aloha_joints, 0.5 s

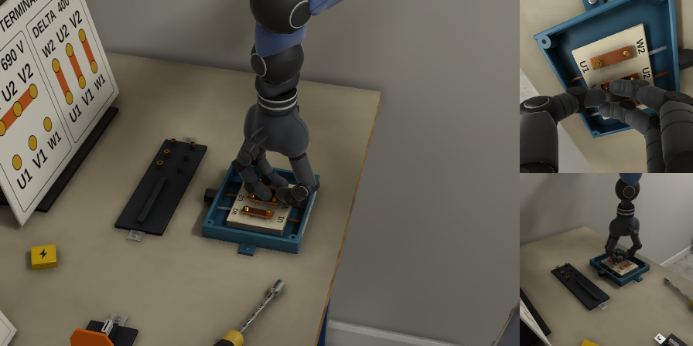R joints 111 38 -118 120 -71 6 166, 653 -197 833, 0 -4 -100, 100 5 -1, 0, tips 0 -12 159, 15 13 162, -15 1 156. Torso joints 591. Base. Camera -25 680 1718, 50 -62 -60, -77 -64 2
[1.930, 0.662, -2.067, 2.089, -1.246, 0.106, 2.898, 0.00, 0.000, -0.012, 0.159, 0.015, 0.013, 0.162, -0.015, 0.001, 0.156, 0.591, 0.000, 0.000, 0.000]

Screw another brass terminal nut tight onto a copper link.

[1.954, 0.655, -2.092, 2.094, -1.221, 0.098, 2.396, 0.02, 0.000, -0.016, 0.160, 0.015, 0.017, 0.162, -0.015, 0.005, 0.156, 0.591, 0.000, 0.000, 0.000]
